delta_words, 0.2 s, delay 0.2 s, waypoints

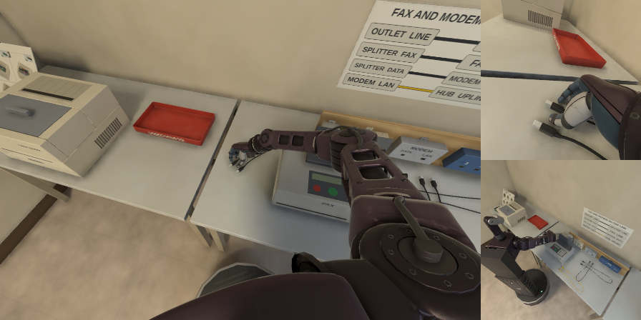R -24 643 435, -29 92 -27, -68 0 73, 15, tips 13 20 104, 13 58 105, 5 37 62, -8 34 55, -18 33 50. Base. Head -19 55. Camera 655, 0 82 57, 100 0 0

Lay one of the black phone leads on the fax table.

R right 0 close 7t500505500i500494500m500500500r500500500l500500500 B500500500
